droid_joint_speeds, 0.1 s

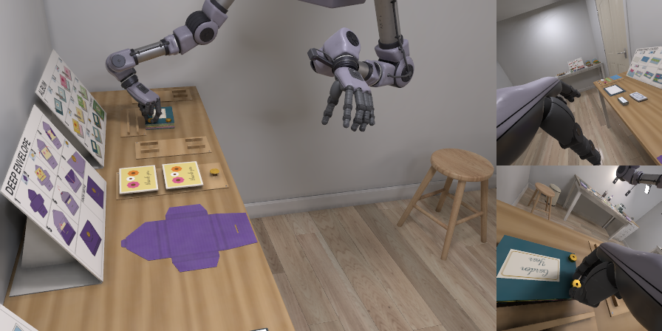R joints 28 19 49 42 -106 -136, 416 -383 41, -1 0 -100, -57 82 1, 12, tips 16 31 124, 22 59 125, 5 57 125, -12 43 56, -28 40 51. L joints -27 6 138 -43 -74 78, 330 401 300, 45 18 -87, -30 -89 -34, 96, tips 15 12 123, 26 -105 124, 5 -106 125, -16 -106 122, -40 -102 103. Torso joints 683. Base. Camera 1122 1032 752, -55 -66 -50, -78 63 3

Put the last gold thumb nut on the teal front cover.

[-0.87, 0.44, 1.15, 1.16, 1.04, 2.06, 1.00, 0.000, 0.000, 0.000, 0.000, 0.000, 0.000, 0.000, 0.000, 0.000, 0.000, 0.000, 0.000, 0.000, 0.000, 0.000, -0.01, -0.01, 0.00, 0.00, 0.01, 0.00, 0.00, 0.000, 0.000, 0.000, 0.000, 0.000, 0.000, 0.000, 0.000, 0.000, 0.000, 0.000, 0.000, 0.000, 0.000, 0.000, 0.000, 0.000, 0.000, 0.00]
